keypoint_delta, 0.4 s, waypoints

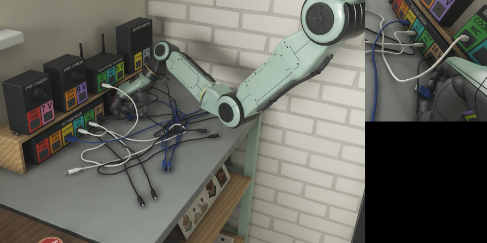R -162 709 1384, -1 100 1, -100 0 -9, 17, tips 22 31 129, 23 81 130, 8 52 90, -13 48 80. Base. Camera 707, 1 46 89, 100 -2 0

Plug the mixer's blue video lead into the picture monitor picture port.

R499503498505500503496500500t501501500i500499501m500500500r500500500 B500500500
